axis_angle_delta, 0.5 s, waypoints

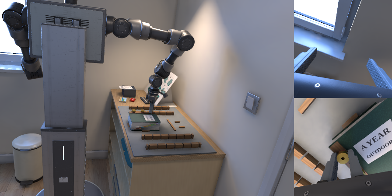R 135 -511 91, 0 0 -100, -91 41 0, 23. L 585 341 434, 85 20 -49, 24 -97 2, 110. Base. Camera -1185 -175 652, 92 -21 -33, -18 -98 12

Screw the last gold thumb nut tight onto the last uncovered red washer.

right position: -0.1 0.0 0.0; rotation: 0.00 0.00 -1.00 68.2; gripper: 0.0
left position: 0.0 0.0 0.0
base: 0.0 0.0 0.0
